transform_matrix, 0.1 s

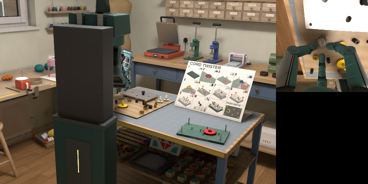R 641 214 76, 1 0 -100, -66 -76 0, 26, tips 0 -21 152, 19 11 152, -19 11 152. Base. Camera -1104 -643 651, 88 37 -29, 40 -92 2
matrix: 0.755 -0.655 0.006 0.641 -0.655 -0.755 -0.002 0.214 0.006 -0.002 -1.000 0.076; gripper: 0.026; thumb: 0.000 -0.021 0.152; index: 0.019 0.011 0.152; middle: -0.019 0.011 0.152
base: 0.000 0.000 0.000

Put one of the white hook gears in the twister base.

matrix: 0.755 -0.655 0.006 0.640 -0.655 -0.755 -0.002 0.214 0.006 -0.002 -1.000 0.068; gripper: 0.023; thumb: 0.000 -0.019 0.152; index: 0.016 0.010 0.152; middle: -0.016 0.009 0.152
